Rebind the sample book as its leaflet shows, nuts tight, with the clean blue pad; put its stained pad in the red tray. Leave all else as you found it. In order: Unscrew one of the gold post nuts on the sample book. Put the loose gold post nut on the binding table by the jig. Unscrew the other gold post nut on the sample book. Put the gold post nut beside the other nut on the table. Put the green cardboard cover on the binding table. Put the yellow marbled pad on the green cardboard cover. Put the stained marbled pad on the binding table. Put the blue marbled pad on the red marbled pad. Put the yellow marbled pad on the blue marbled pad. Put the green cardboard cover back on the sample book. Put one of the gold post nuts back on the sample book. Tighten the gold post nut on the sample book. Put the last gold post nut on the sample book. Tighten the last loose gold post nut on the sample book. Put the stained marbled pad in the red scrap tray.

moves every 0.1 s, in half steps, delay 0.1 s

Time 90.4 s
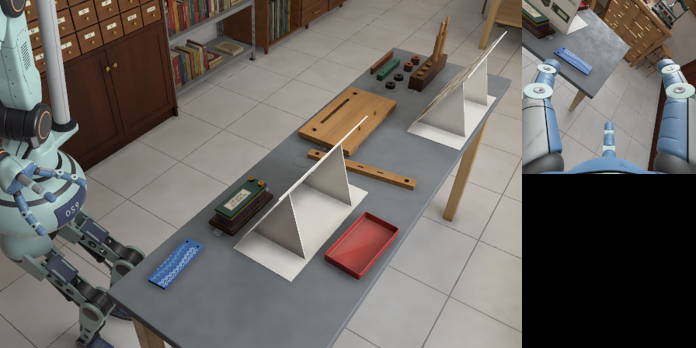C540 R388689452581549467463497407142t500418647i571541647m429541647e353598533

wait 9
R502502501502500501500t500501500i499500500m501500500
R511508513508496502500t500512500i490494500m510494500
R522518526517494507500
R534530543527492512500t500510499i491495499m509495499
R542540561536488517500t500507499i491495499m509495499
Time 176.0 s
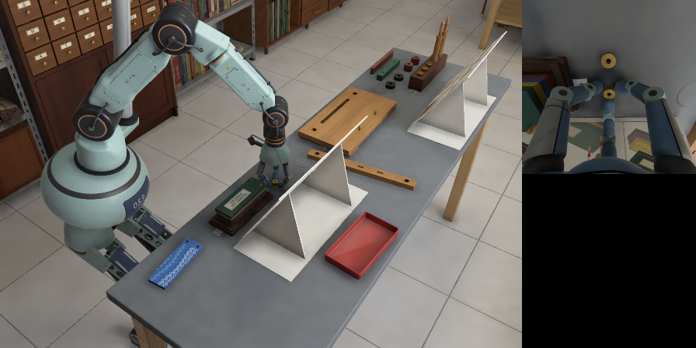C540 R514747537500600500592500539026t500479646i518511646m481511646e452623538

R498490499t500497501
R498474499t500499500i499499500
R500452500t500505498i494497498m506497498
R500430500500502500500t500501500i500500501m502499500
R496422495500522500500
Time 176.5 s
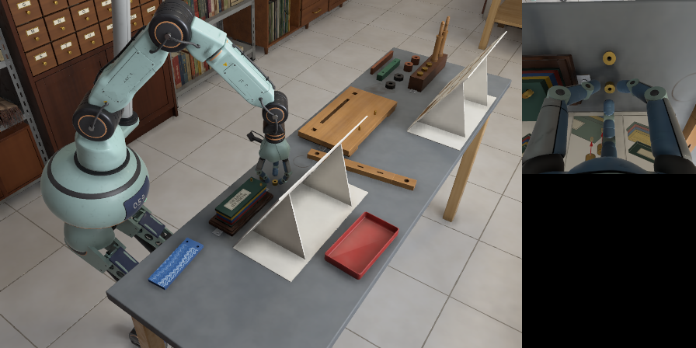C540 R514739537500600500592500539024t500479646i516510645m482510646e447618538

R491424488500548500500i503501501
R484446483500572500500
R480474478499586502500
R484494480499576502500
R488500484500558500500
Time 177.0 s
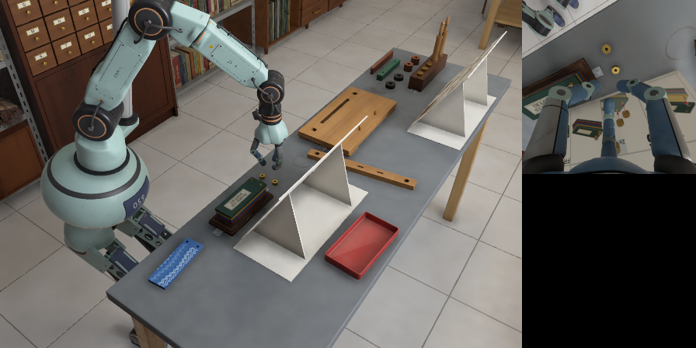C540 R510726533500600500599500484027t500478647i519511647m482511647e439612537

R491502491500536500500
hold
R500500500
hold
R500500500500500500500t500498500i502501500m498501500
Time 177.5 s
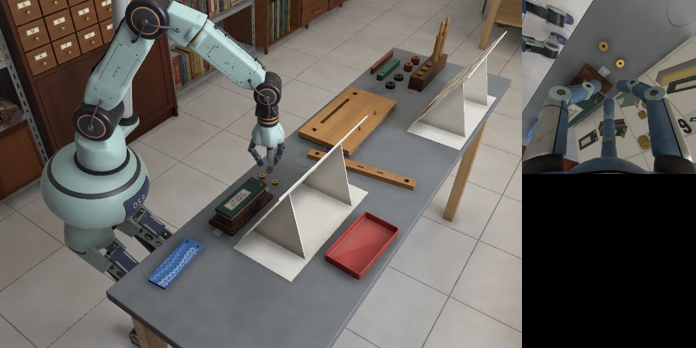C540 R509726531500600500593500463028t500478647i519511647m482511647e439612537

R496500498500512500500t500486500i512507500m487507500
R493500492500530500500t500475500i522513500m477513500
R487500486500556500500t500477500i521512500m479512500
R483500482500578500500
R478500477500592500500
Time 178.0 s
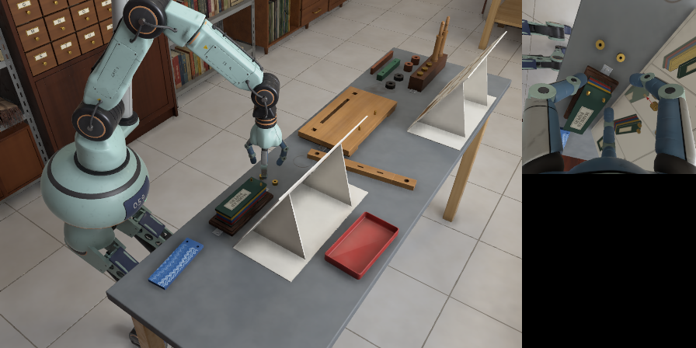C540 R506726529500600500571500430078t500452647i541523647m460523647e437611536

R479500475500596500500
R478500474500598500500i501501500
R478500474500598500500m499501500
R478502474500600500500
R479502475500598500500
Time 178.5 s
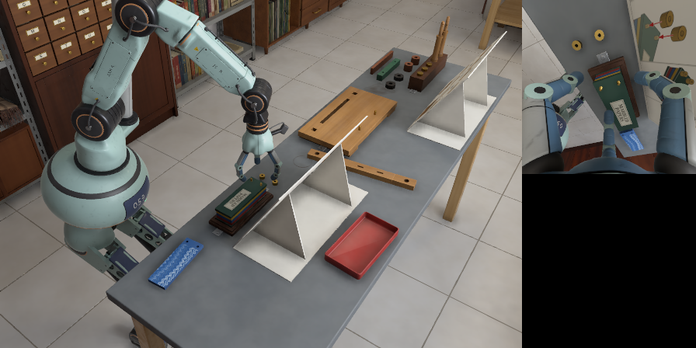C540 R500726522500600500487500401082t500451647i543525647m457525647e433609534

R481512481500584500500
R485528485500564500500
R491536491500538500500
R497534496500514500500
R500526500
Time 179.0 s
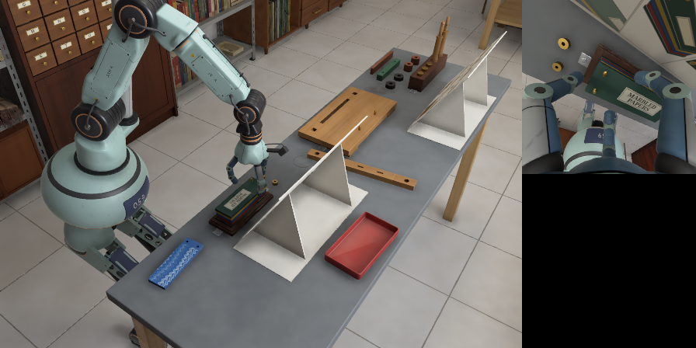C540 R497733518500600500441500419083t500451647i543525647m457525647e435610532

R500520500
R500512500
hold
hold
Rt500502500i498499500m502499500
Rt500512500i490494500m510494500
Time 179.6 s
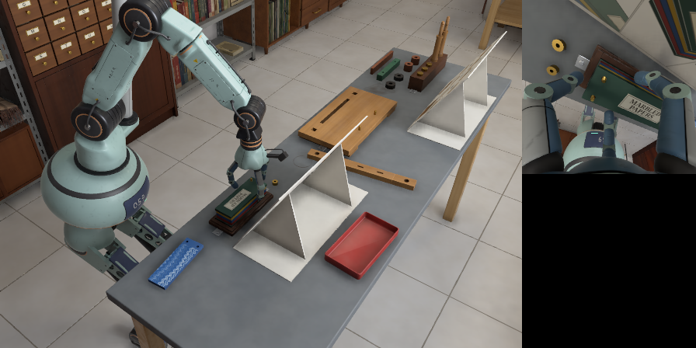C540 R497735518500600500441500419082t500451647i542525647m457525647e437611532

Ri490494500m510494500
Rt500512500i490494500m510494500
Ri499500500m504498500
Rt500505498i494497498m506497498
Rt500508497i488493496m512494496
Rt500511496i484491495m515491495
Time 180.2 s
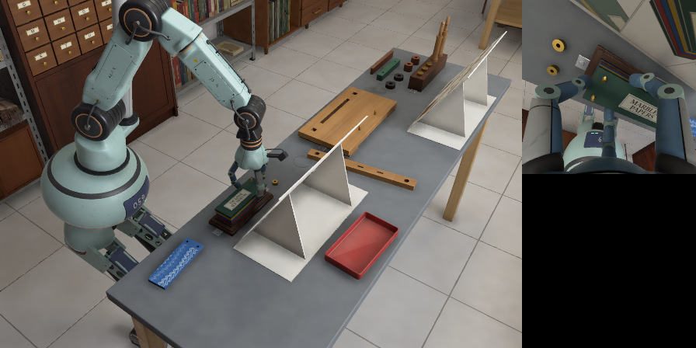C540 R497735519500600500441500419062t500462646i535519646m466519646e437611532

Rm515492496
R500492500
R500482500m515493496
R500474500
R500472500
R500480500
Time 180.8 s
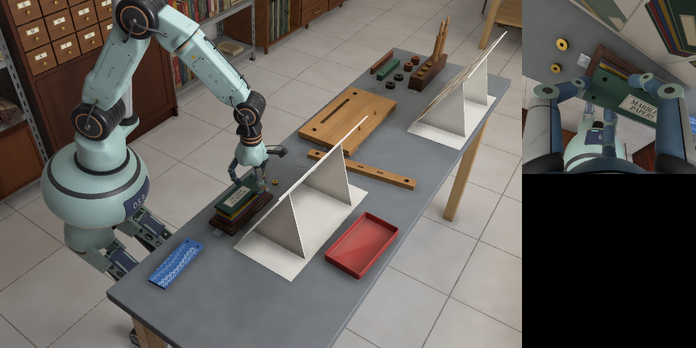C540 R497731519500600500441500419061t500463646i535519646m466519646e434609533

hold
R501498498
hold
R500498500t500509498i484493496m515493496
R505490512
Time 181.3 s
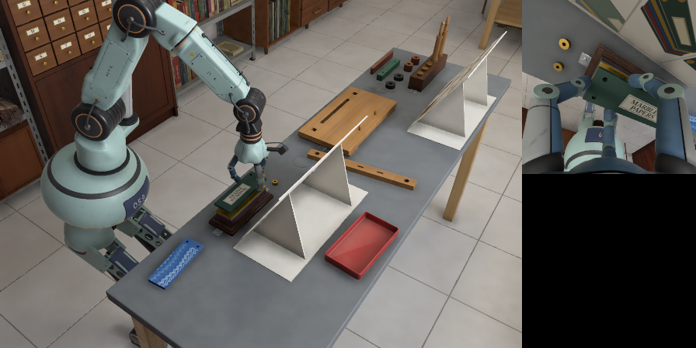C540 R497730518500600500441500419061t500463646i535519646m466520646e433609533

R514478528
R531478556
R547488585
R557496601
R559498605500502500500
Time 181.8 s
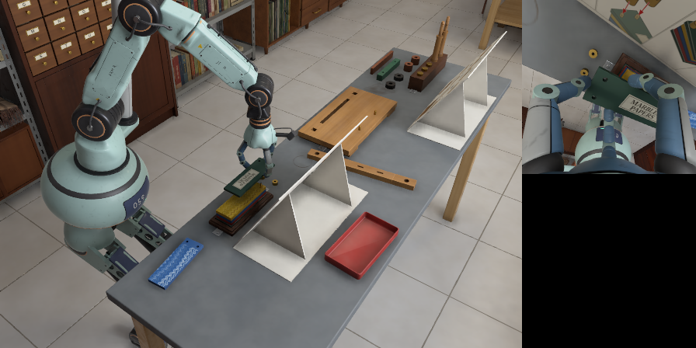C540 R507726535500600500441500419061t500463646i535520646m466519646e437611538

R560500607
R558500607
R557502606
R558504607i484494496m516494496
R552526594
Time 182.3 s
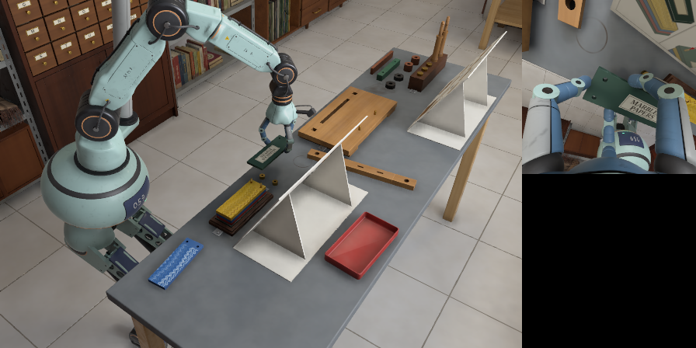C540 R523726564500600499441499420061t500463646i535520646m466520646e449619549

R543560576
R529578547
R512580520
R502560505
R498534499
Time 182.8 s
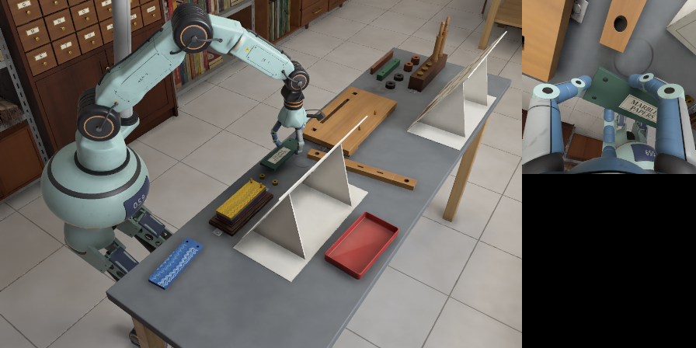C540 R529744576500600500441500420061t500463646i534520646m466520646e460631556

R499512497500500500500
hold
hold
R500500500
R500504500
R500508500
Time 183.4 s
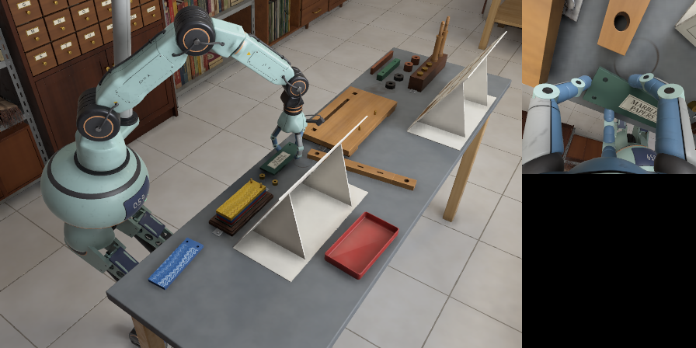C540 R529746576500600500441500420061t500463646i534520646m466520646e461632556

R500510500
R500510500
R500510500
R500500500
hold
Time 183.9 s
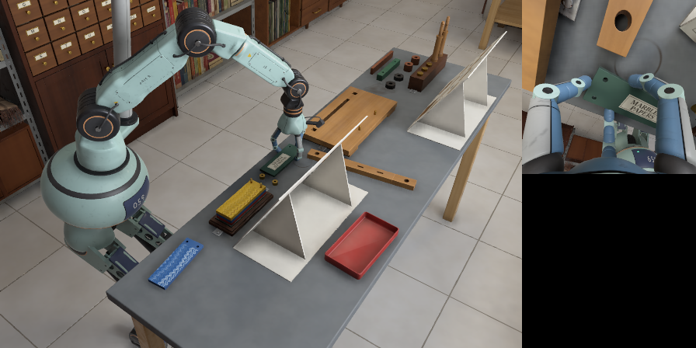C540 R529747576499600500441499420061t500463646i534520646m466520646e462633556

hold
Ri484495496m516495496
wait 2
Rt500506499i488496498m512496498
Rt500502499i496498499m504499499
Rt500499500i501500500m499500500
Rt500497500i503501500m497501500
Rt500495500i504502500m496502500
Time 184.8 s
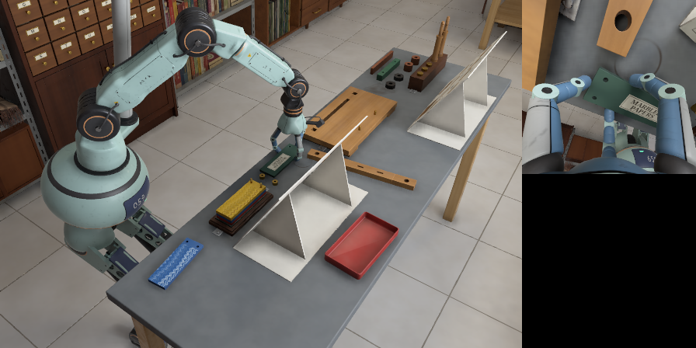C540 R529747576500600500441500420065t500462646i536521646m464521646e461633556

Rt500490500i507504500m493504500
Ri506504500m492505500
Rm493504500
R500498500m495503500
R500486500
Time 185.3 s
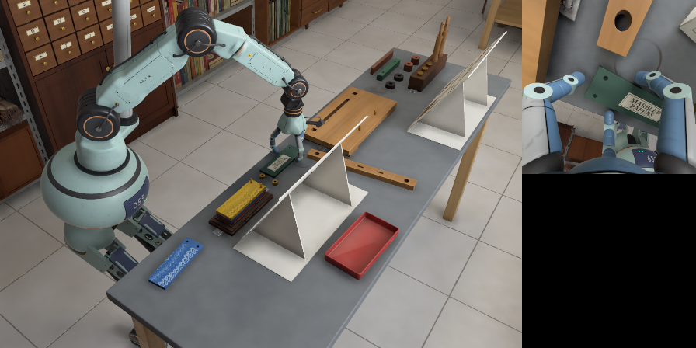C540 R529747576500600500441499420083t500452646i543525646m455526646e461633556

R500470500i499499500m502499500
R500444500m504498500
R497424496
R483420473
R469430444
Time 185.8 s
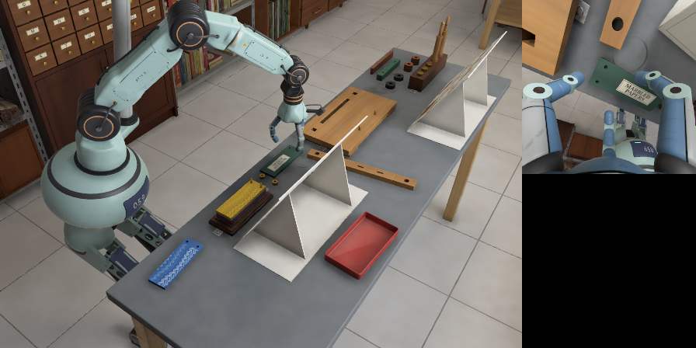C540 R527731574500600500441500420081t500452646i542524646m458524646e455625554

R455456419
R448482404
R444498397
R442500396
R442500396
